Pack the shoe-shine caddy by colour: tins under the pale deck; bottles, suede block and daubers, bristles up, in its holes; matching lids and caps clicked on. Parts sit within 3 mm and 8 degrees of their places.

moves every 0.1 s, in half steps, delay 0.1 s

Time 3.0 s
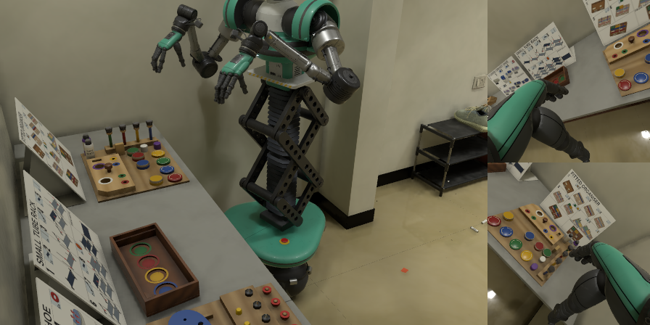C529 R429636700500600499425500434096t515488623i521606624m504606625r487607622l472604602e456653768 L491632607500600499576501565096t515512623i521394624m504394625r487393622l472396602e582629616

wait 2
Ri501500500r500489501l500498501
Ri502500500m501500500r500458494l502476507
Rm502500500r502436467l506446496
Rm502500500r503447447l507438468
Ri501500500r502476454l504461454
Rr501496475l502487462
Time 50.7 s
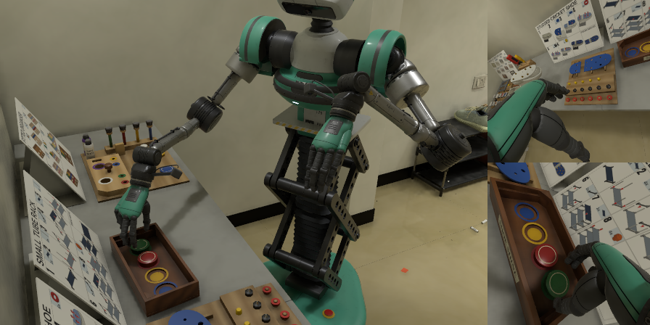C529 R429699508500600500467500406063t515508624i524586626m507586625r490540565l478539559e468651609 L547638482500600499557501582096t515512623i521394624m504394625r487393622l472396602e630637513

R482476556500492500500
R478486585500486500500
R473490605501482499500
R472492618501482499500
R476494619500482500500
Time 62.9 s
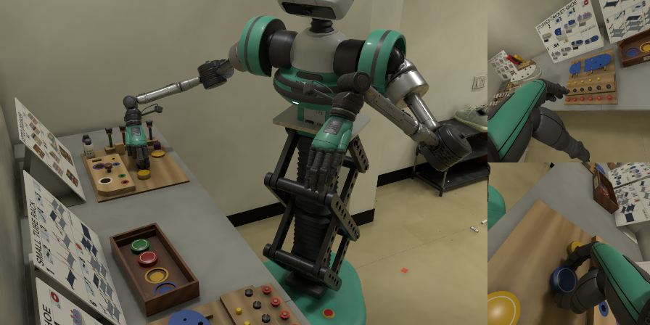C529 R406709636500600500531500405048t515516624i524578625m506579625r490540564l479539558e471638679 L547638482500600499557501582096t515512623i521394624m504394625r487393622l472396602e630637513

R501466501500526500500
R501476501500536500500r500500497
R500486503500540500500t501518497r500500497l500500498
R499490501500542500500
R500492503499542501500r500501497l500500498e537504522
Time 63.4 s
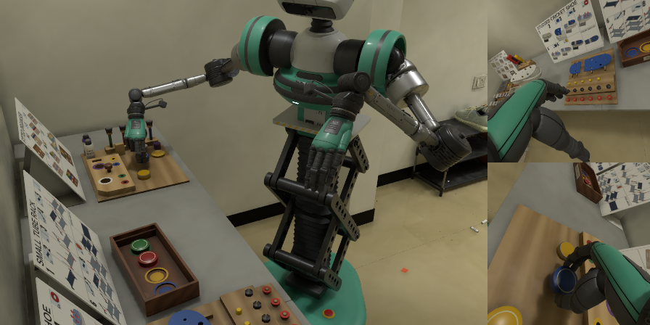C529 R406703636500600500508500400047t515515625i524577626m506577625r490540560l479540554e477638684 L547638482500600499557501582096t515512623i521394624m504394625r487393622l472396602e630637513

R501490501499542501500
R501490501500542500500
R500490500500542500500r499501499l500501499
R500492503499540501500
R500492503499540501500
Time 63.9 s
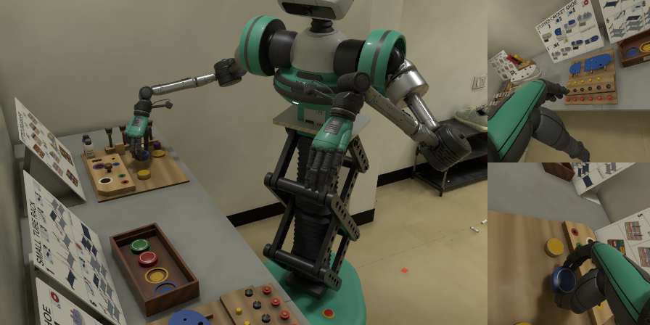C529 R406701637500600500471500404047t515515625i524577626m506577625r490541557l479540552e486639689 L547638482500600499557501582096t515512623i521394624m504394625r487393622l472396602e630637513

R500492503500542500500r500501499l500501499
R501490501500542500500
R501490501500542500500
R501490501500540500500
R501490501500540500500
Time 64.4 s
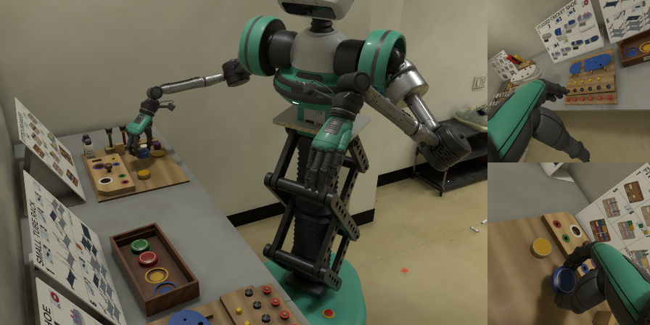C529 R406698637500600500439500421047t515515625i524577626m506577625r490542556l478542551e494640691 L547638482500600499557501582096t515512623i521394624m504394625r487393622l472396602e630637513

R499492501500542500500
R499492501500542500500
R500492500500542500500
R501490501500542500500
R501490501500542500500
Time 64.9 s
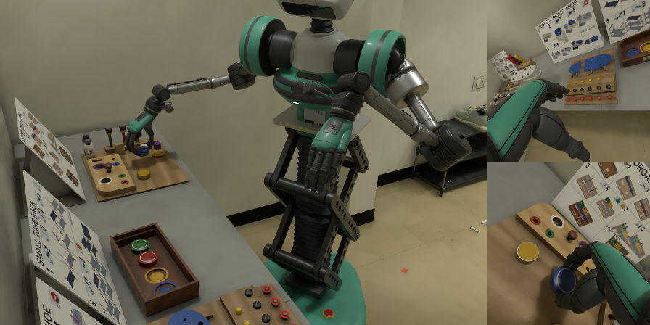C529 R406696638500600500415500447047t515515625i524577626m506577625r490542556l478542551e499643691 L547638482500600499557501582096t515512623i521394624m504394625r487393622l472396602e630637513

R500490503500542500500
R500492503500542500500
R501492501500542500500
R501492501500540500500
R500492500500540500500
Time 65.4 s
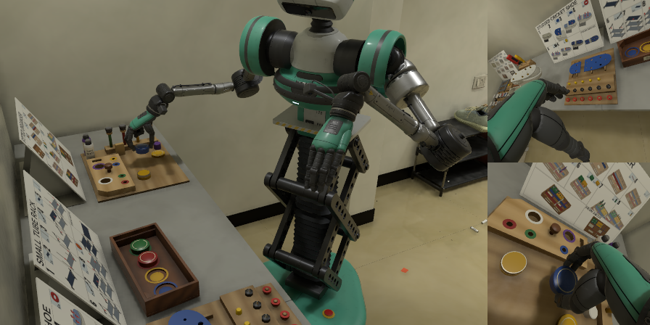C529 R406694638500600500402500482047t515515625i524577626m506577625r490542556l478542551e502650686 L547638482500600499557501582096t515512623i521394624m504394625r487393622l472396602e630637513

R499492501500542500500
R500490500500542500500
R500490503503542500500e489518477
R500492503503542500500e486516477
R500492503500540500500e483516474
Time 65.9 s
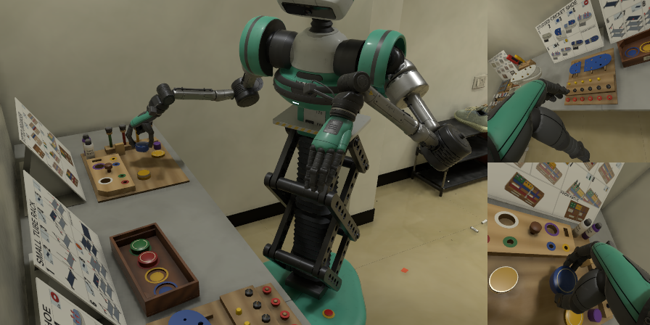C529 R406692639500600500402500518047t515515625i524577626m506577625r490542556l478542551e502656679 L547638482500600499557501582096t515512623i521394624m504394625r487393622l472396602e630637513

R501492501500540500500
R501492501501540499500
R500492500500536500500
R499494501500528500500
R500496500500516500500
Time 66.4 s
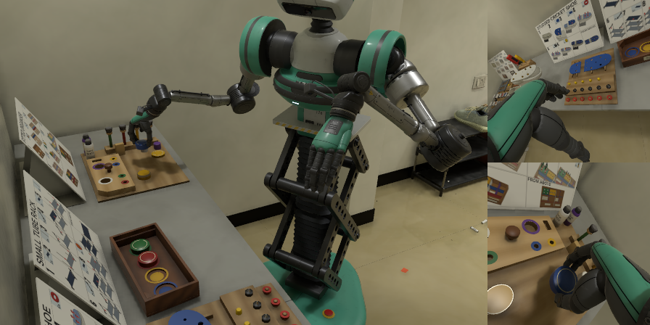C529 R406690639500600500413500550047t515515625i524577626m506577625r490542556l478542551e498660672 L547638482500600499557501582096t515512623i521394624m504394625r487393622l472396602e630637513

hold
hold
hold
hold
B503502506
B507506516
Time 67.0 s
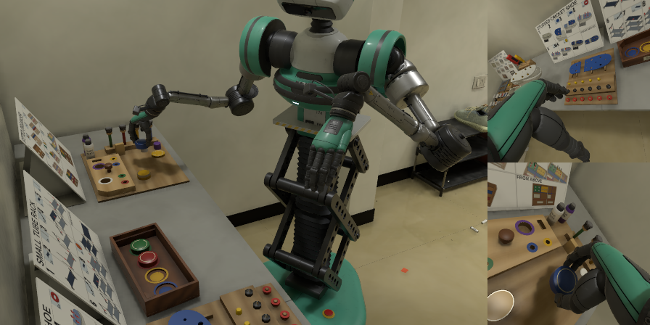C529 R406690639500600500417500556047t515515625i524577626m506577625r490542556l478542551e497661670 L547638482500600499557501582096t515512623i521394624m504394625r488393622l472396602e630637513

B512510529
B517514541
R501498496t500518497r500501500 B522518552
B526522562
B529525570
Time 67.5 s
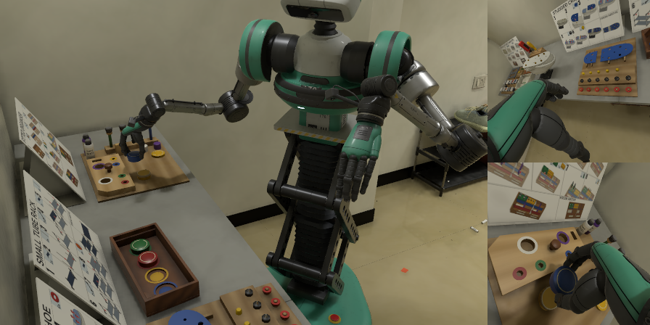C529 R404690608500600500411500545047t515515625i524577626m506578625r490543556l478542551e491661654 L564638471500600499545501589096t515512623i521394624m504394625r488393622l472396602e641637513

B531528577
B533530581
B534531584
B535531585
B534531584
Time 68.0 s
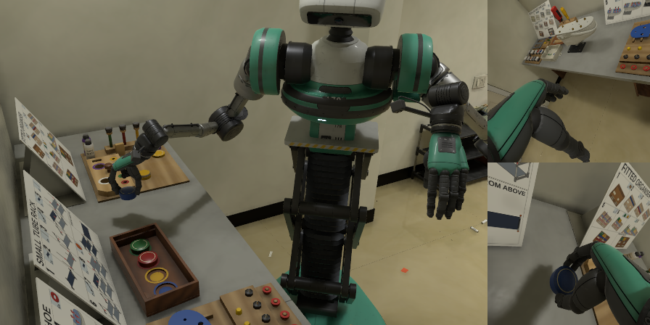C529 R414690544500600500402500519047t514515625i524577626m506578625r490543556l478542551e486661613 L606638455500600499520501598096t515512623i521394624m504394625r487393622l472396602e668637516

B533529581
B531527576
B528524569
B525521560
B521518549
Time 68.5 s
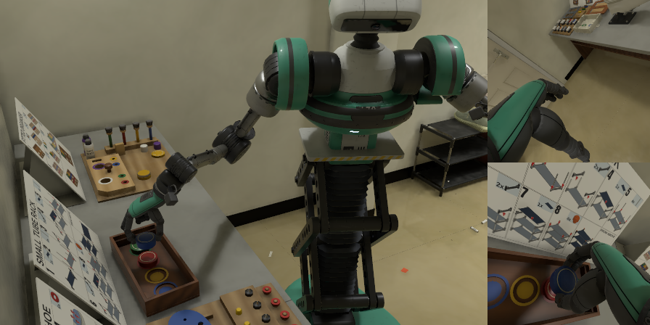C529 R440690486500600500400500492047t514515625i524577626m506578625r490543556l478542551e491661571 L648638451500600500493500600096t515512623i521394624m504394625r487393622l472396602e692637527

B516514538
B511509526
B506504514
hold
hold
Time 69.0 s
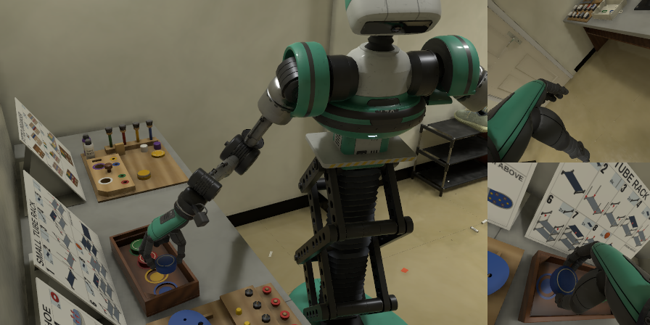C529 R454690467500600500402500482047t514515625i524577626m506578625r490543556l478542551e497661552 L665638452500600499483501599096t515512623i521394624m504394625r487393622l472396602e703637533

hold
hold
hold
R499528499
R493558499501500501500t502518497
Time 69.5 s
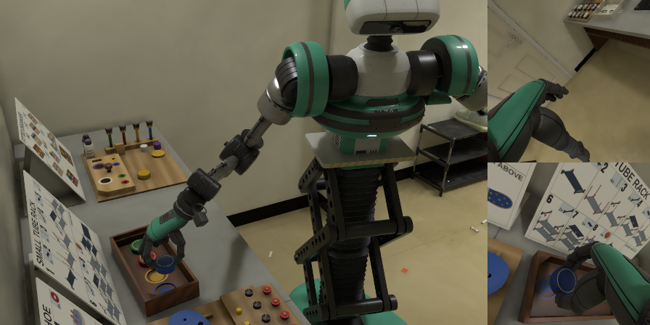C529 R454690467500600500402500482047t514515625i524577626m506578625r490543556l478542551e497661553 L665638452500600499483501599096t515512623i521394624m504394625r487393622l472396602e703637533

R494578500
R497572500
R501552501
R500528500
R499514501
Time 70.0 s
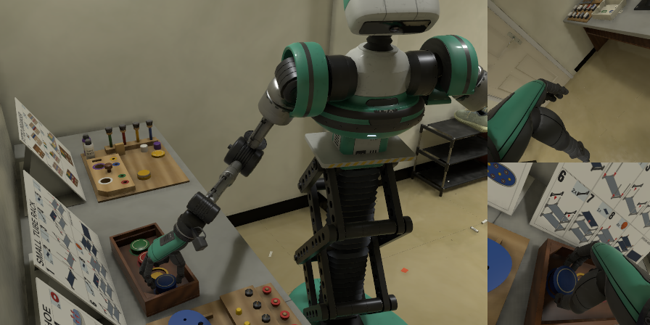C529 R453705467500600501402500483047t515515625i524577626m506578625r490543556l478542551e501663553 L664638452500600499483501599096t515512623i521394624m504394625r487393622l472396602e703637533

R496514504
R495510506
R497508503
R500506500
R501508499e496498502
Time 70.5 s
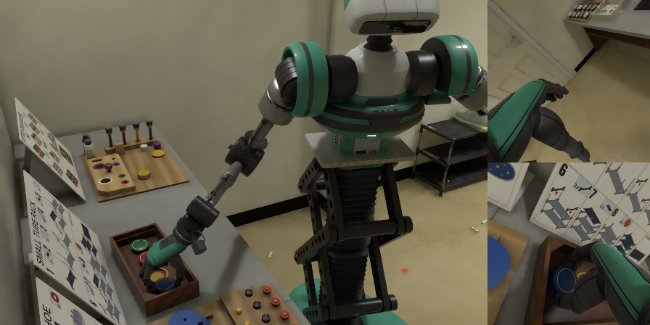C529 R452709468499600500402499482047t515515625i524577626m506578625r490543556l478542551e501663554 L664638452500600499483501599096t515512623i521394624m504394625r487393622l472396602e703637533

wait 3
R500502500t500509499i500496499m500495499
Rt499500500i500499500m500499500
Rt500499500i500501500m500501500
Rt500499500i500502500m500502500
Rt500498500i500502500m500502500
Rt500498500i500503500m500503500
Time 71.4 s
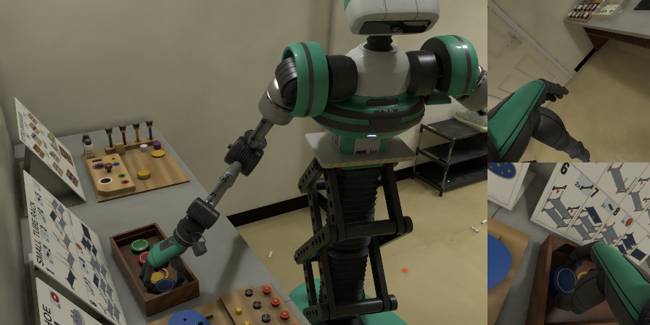C529 R452709467499600500402499483051t515513625i524578626m506579625r490543556l478542551e501663554 L664638452500600499483501599096t515512623i521394624m504394625r487393622l472396602e703637533

Rt500496500i500505500m500504500r500498503l500499503
Rt500498500m500503500r500497504
Ri500502500r500498506l501498506
Rl500499504
R500486500l500500503
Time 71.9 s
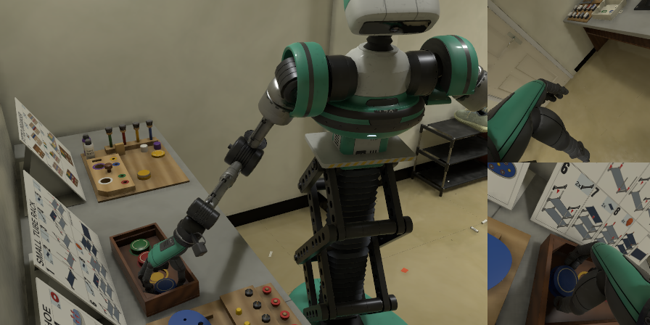C529 R452710467499600500402499483058t515510625i524583626m506583625r490540561l478540555e501663554 L664638452500600499483501599096t515512623i521394624m504394625r487393622l472396602e703637533

R500460500r500500502l500500502
R499442501500496500500t500496500i500504500m500504500r500500502
R499440504500488500500r500500502
R496454507500480500500r500500502l501500501
R495472509500472500500r500500502
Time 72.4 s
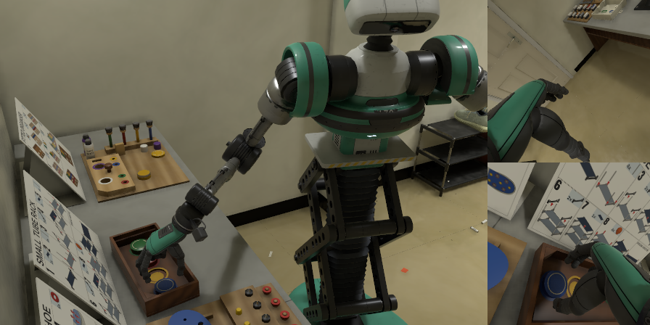C529 R452699468499600500403499478065t515507625i524586626m506587625r490540564l478540558e499662555 L664638452500600499483501599096t515512623i521394624m504394625r487393622l472396602e703637533

R493484510500468500500
R492490512500464500500l500499501e485474540
R492492512500464500500e484472542
R492492515499464499500
R492492515499464499500
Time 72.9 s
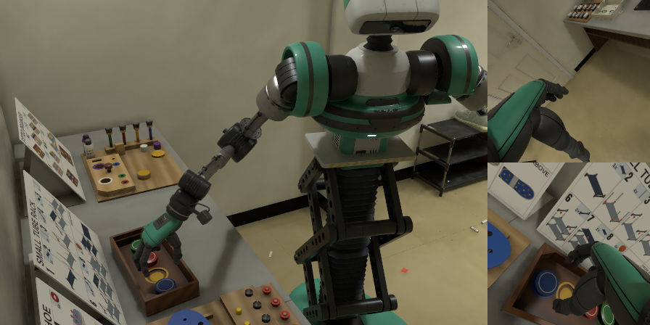C529 R450696471499600500413499451066t515506625i524587626m506587625r490540566l479539560e496656563 L664638452500600499483501599096t515512623i521394624m504394625r487393622l472396602e703637533

R494492513500462500500
R492494512500462500500
R491496513500462500500
R491496513499464499500
R494496513499464499500
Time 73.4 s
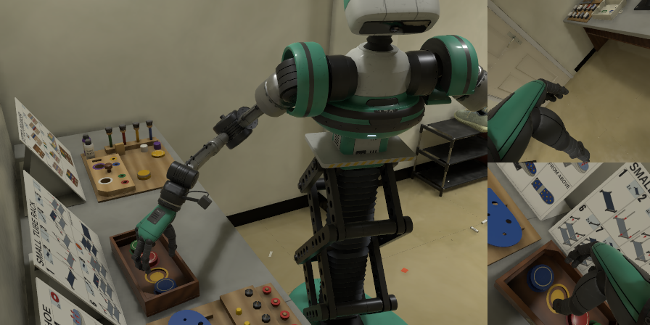C529 R448694474499600500434499425066t515506625i524587626m506587625r490540566l479539560e492649572 L664638452500600499483501599096t515512623i521394624m504394625r487393622l472396602e703637533

R492496512500468500500
R493498510500472500500
R496500507500480500500
hold
hold
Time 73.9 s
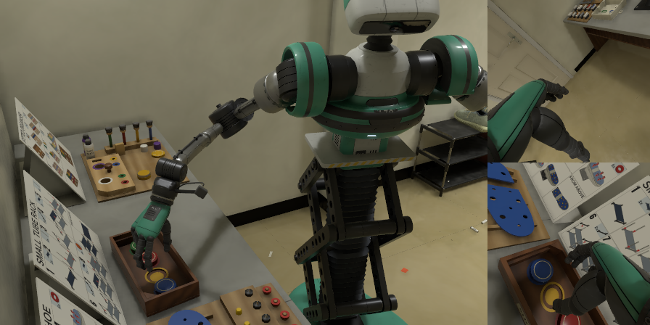C529 R447694476499600500453499412066t515506625i524587626m506587625r490540566l479539560e489642576 L664638452500600499483501599096t515512623i521394624m504394625r487393622l472396602e703637533

R500498500
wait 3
B500499498
B500498492
B500495482
B500492472
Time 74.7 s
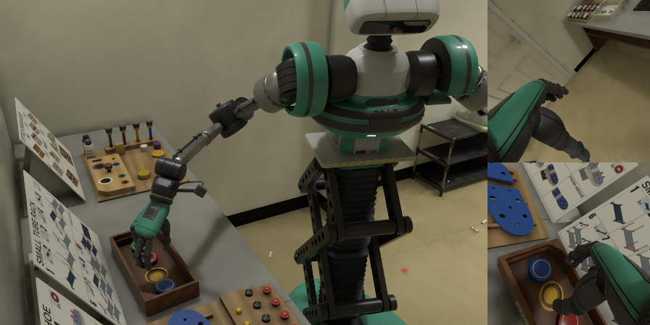C529 R446694478499600500453499412066t515506625i524587626m506587625r490540566l479539560e489642577 L664638452500600499484501599096t515512623i521394624m504394625r487393622l472396602e702637532

B500489462
B499486452
B499484443
B498482436
B498480429
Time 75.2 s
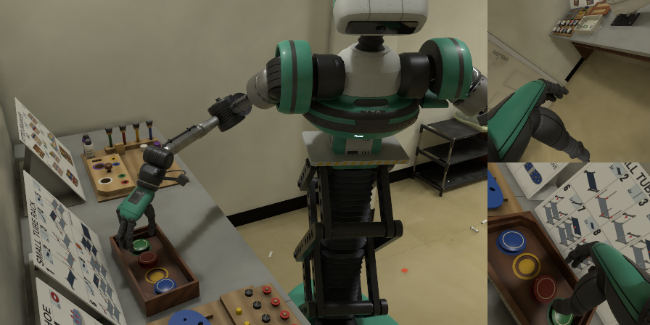C529 R431694498499600500441499419066t515506625i524587626m506587625r490540566l479539560e487642590 L643638442500600499498501600096t515512623i521394624m504394625r487393622l472396602e692637516

B498478423
B498477418
B498476415
B498475412
B498475411
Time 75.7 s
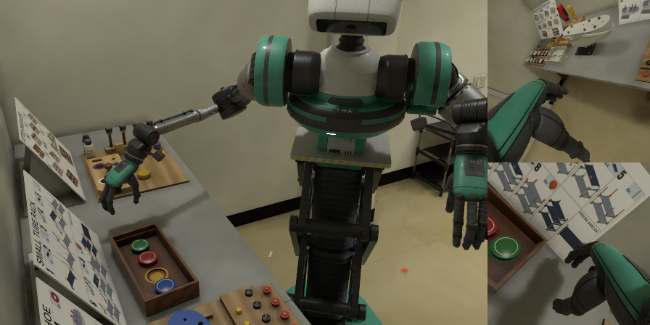C529 R410694541499600500421499438066t515506625i524587626m506587625r490540566l479539560e489642616 L600638431500600499525500597096t515512623i521394624m504394625r487393622l472396602e667637490

B497475411
B498476413
B498477416
B498477420
B498478425
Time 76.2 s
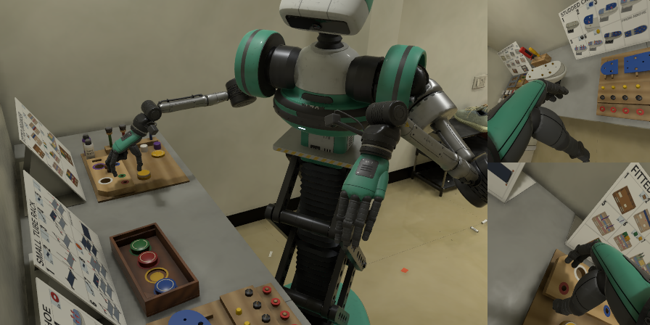C529 R402694590499600500408499462066t515506625i524587626m506587625r490540566l479539560e500642642 L554638433500600499550501586096t515512623i521394624m504394625r487393622l472396602e632637469

B499480431
B499483438
B499485446
B499488455
B499490465
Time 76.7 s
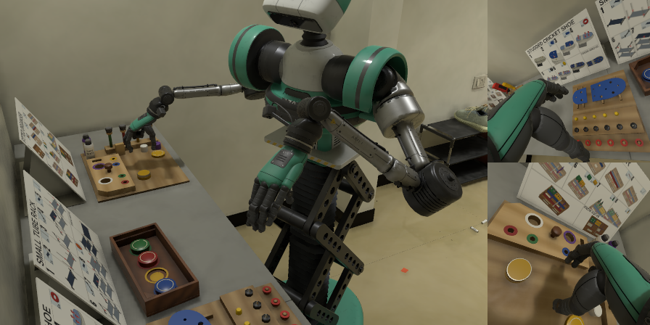C529 R407694637499600500401499487066t515506625i524587626m506587625r490540566l479539560e513642660 L513638445500600499571501571096t515512623i521394624m504394625r488393622l472396602e601637461

B500493475
B500495485
hold
hold
hold
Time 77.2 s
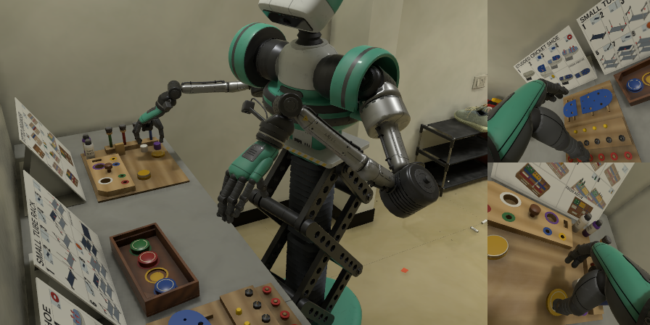C529 R411694651499600500400499495066t515506625i524587626m506587625r490540566l479539560e519642666 L501638452500600499576501565096t515512623i521394624m504394625r488393622l472396602e590637460

hold
hold
hold
R505512512
R511524523
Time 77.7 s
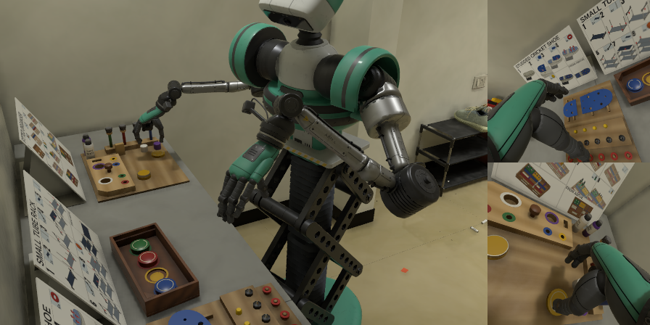C529 R411694651499600500400499495066t515506625i524587626m506587625r490540566l479539560e518642666 L502638451500600499576501565096t515512623i521394624m504394625r487393622l472396602e591637460

R519540536
R518550540
R516550536
R513540528
R508522515
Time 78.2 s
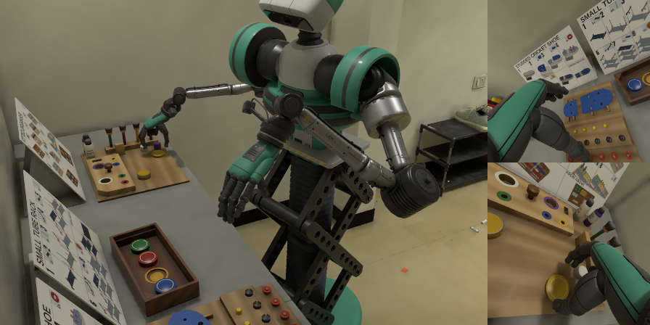C529 R415703659499600500400499495066t515506625i524587626m506587625r490540566l479539560e521642665 L502638451500600499576501565096t515512623i521394624m504394625r487393622l472396602e591637460

hold
R500500500
hold
hold
R499502499
R500506497
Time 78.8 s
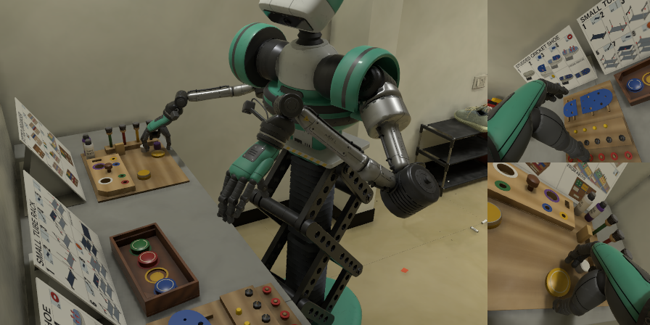C529 R416706660499600500400499495066t515506625i524587626m506587625r490540566l479539560e522643664 L502638451500600499576501565096t515512623i521394624m504394625r487393622l472396602e591637460

R500518497
R501528499
R500528500
R500520500
hold
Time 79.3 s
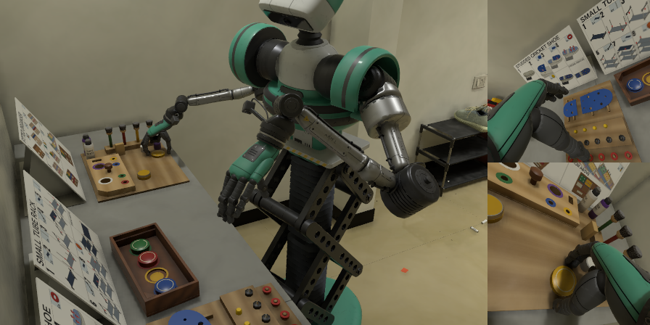C529 R415711660499600500400499495066t515506625i524587626m506587625r490540566l479539560e521644663 L502638451500600499576501565096t515512623i521394624m504394625r487393622l472396602e591637460

hold
Rt501501500
Rt501505500i500495500m500495500
hold
hold
Rt501505500i500495500m500495500
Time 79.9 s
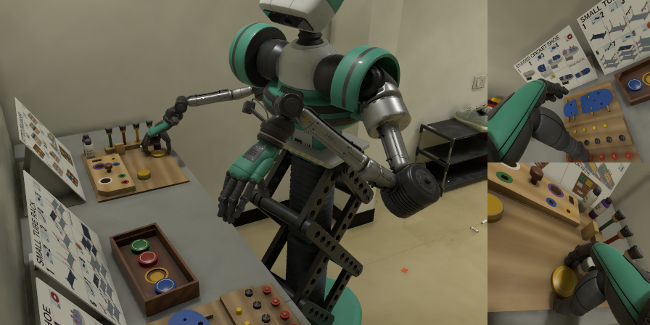C529 R415712660499600500400499495063t514506624i524583626m506584625r490540566l479539560e521645663 L502638451500600499576501565096t515512623i521394624m504394625r487393622l472396602e591637460

Rt501505500i500495500m500495500
Rt501505500i500495500m500495500
Rt501506500i500495500m500495500
Ri500495500m500495500
Rt500506500i500494500m500495500
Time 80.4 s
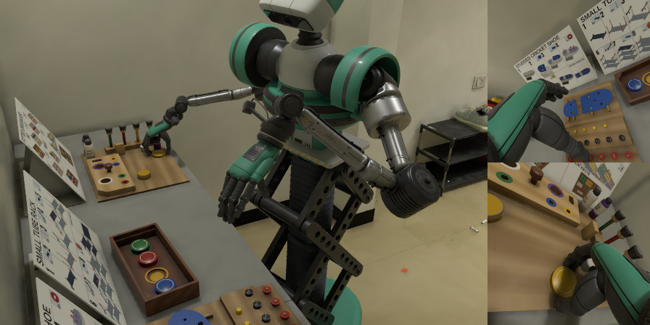C529 R415712660499600500400499495054t515509624i524578626m506578625r490540566l479539560e521645663 L502638451500600499576501565096t515512623i521394624m504394625r487393622l472396602e591637460

Rt500506500i499494500m500495500
Rt500501500i499494500m500500499
Rt501504500i499498499m500499499
R501506501t501509500i499497499m500497499r500500498l500501498
Rt501513499i499495499m500494499r500500497l501500497
R503496500m500495499l501501497
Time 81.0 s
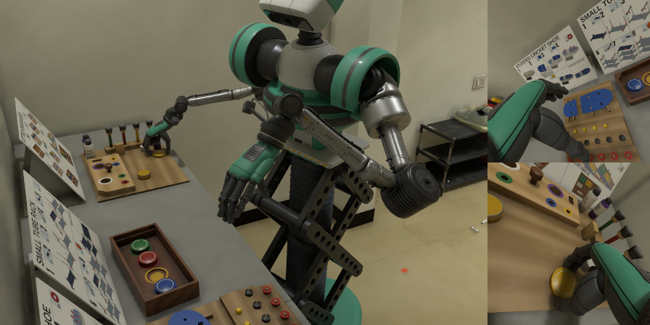C529 R415712660499600500400499495049t515510624i523574625m506574625r490540565l478539559e521645663 L502638451500600499576501565096t515512623i521394624m504394625r487393622l472396602e591637460

R503482497m500495499r500500497l501501497
R501470487499500501500i500494499r500500497
R503466473l500500498
R507468447r500500497l500500498
R511470419
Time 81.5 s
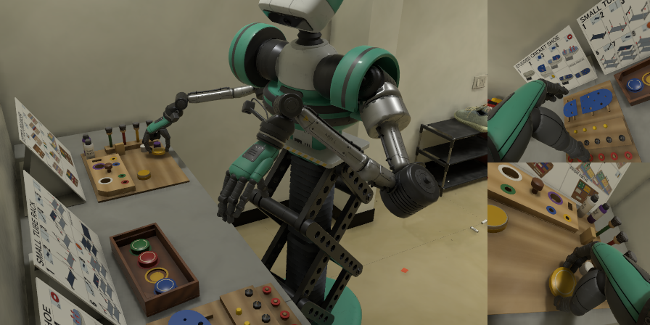C529 R416706656499600500400499495048t515511624i524574625m506574625r490540561l479540555e523644663 L502638451500600499576501565096t515512623i521394624m504394625r487393622l472396602e591637460

R514472394r500501497l500501498
R515472387
R517476386
R517480386r499501498l500501498
R517486386
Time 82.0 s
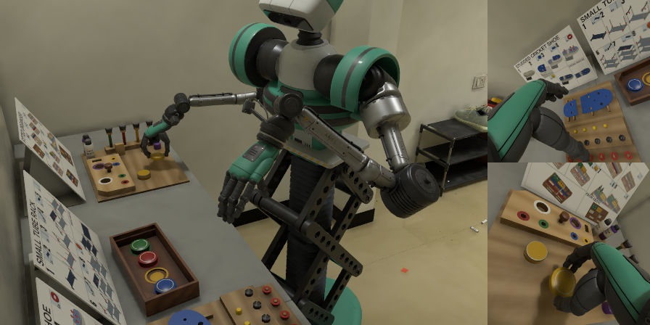C529 R420699630499600500400499495048t515511624i524574625m506574625r490541558l479541552e525649658 L502638451500600499576501565096t515512623i521394624m504394625r488393622l472396602e591637460

R515488384
R514494394r500502499e477530471
R513500414e479524476
R507502444
R504502474
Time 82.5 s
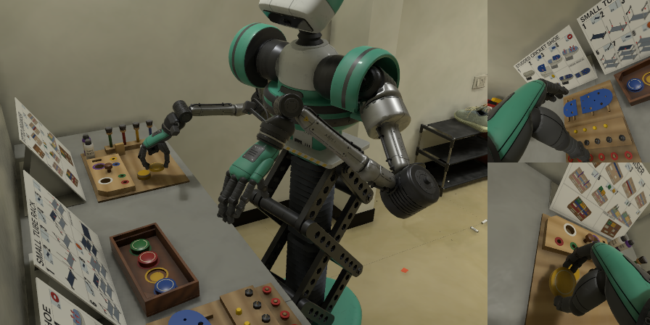C529 R423698605499600500400499495048t515511624i524574625m506574625r490543556l478542551e522657650 L502638451500600499576501565096t515512623i521394624m504394625r487393622l472396602e591637460

hold
hold
hold
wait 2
R490494508501508499500
R480488517501516499500
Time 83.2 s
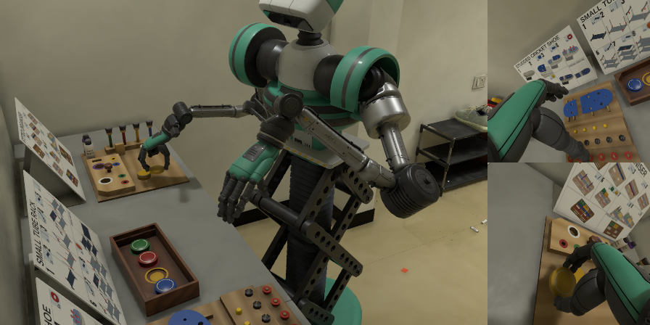C529 R424698604499600499400499495048t515511624i524574625m506574625r490543556l478542551e521659649 L502638451500600499576501565096t515512623i521394624m504394625r487393622l472396602e591637460

R467486527501526499500
R461490535501532499500
R458494538503534500500
R459500536503534500500
R465504530503530500500
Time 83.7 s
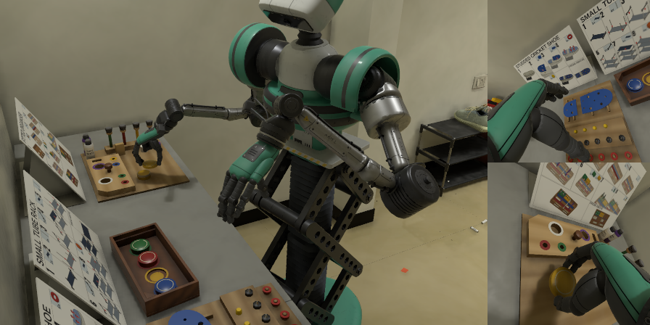C529 R416696610500600501401500517048t515511624i524574625m506574625r490543556l478542551e515662644 L502638451500600499576501565096t515512623i521394624m504394625r487393622l472396602e591637460

R473506524501524499500
R484504515501514499500
hold
hold
hold
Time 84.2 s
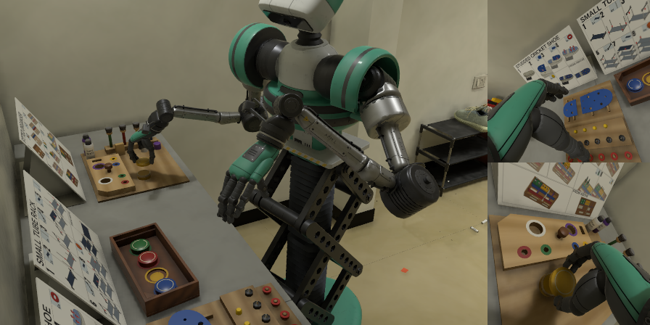C529 R410697615501600502406501534048t515511624i524574625m506574625r490543556l478542551e509665640 L502638451500600499576501565096t515512623i521394624m504394625r487393622l472396602e591637460

R497528500t500513499
R492556500500500503500m500494499
R493556502
R497536500
R500520500
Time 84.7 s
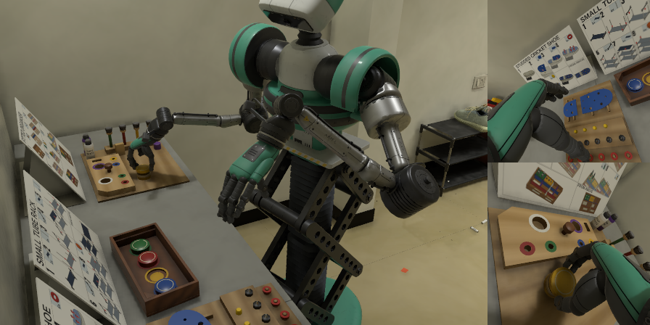C529 R409705615500600502406500534048t514511624i524574625m506574625r490543556l478542551e510666639 L502638451500600499576501565096t515512623i521394624m504394625r487393622l472396602e591637460

R501516501t500510499i499495499m500496499
R500508500t500503500i500498500m500499500
Rt500499500i500501500m500501500
Rt500499500i500502500m500501500
Rt500498500i500502500m500502500
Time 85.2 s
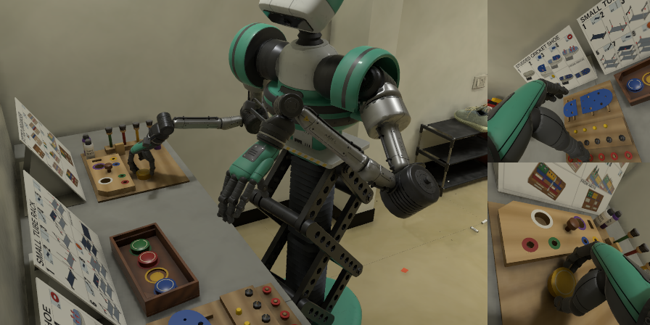C529 R409708616500600502406499534050t514510624i524575626m506575626r490543556l478542551e511666638 L502638451500600499576501565096t515512623i521394624m504394625r487393622l472396602e591637460

Rt500498500i500503500m500503500
Rt500496500i500504500m500504500
Rt501498500i500506500m500506500r500499502l500499501
Rt501501500r500496504l501497503
Rt501504500r500499505l500499504
R503498500r500499503l500499503
